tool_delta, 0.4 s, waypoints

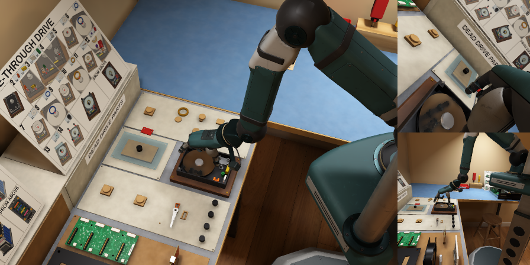R 0 1081 763, -10 99 12, -94 -13 32, 66, tips 15 -8 124, 15 102 125, 6 43 73. Base. Camera 1145, 0 79 62, 100 0 0

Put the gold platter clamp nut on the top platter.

R500501496501501501496t500506500i500494499m500500500 B500500500
